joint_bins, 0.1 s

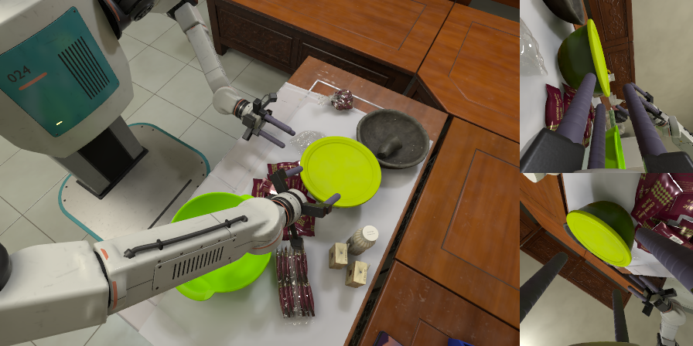R joints 105 13 50 89 -5 -14 19, 637 166 188, 15 76 -64, -8 -63 -77, 116. L joints 136 131 -6 127 99 -39 45, 480 324 129, 100 -7 0, 0 0 100, 49. Torso joints 442. Camera 692 -148 847, -26 39 -88, 84 55 -1

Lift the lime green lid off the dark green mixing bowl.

128 128 128 128 128 128 128 255 130 128 126 126 125 128 131 108 128
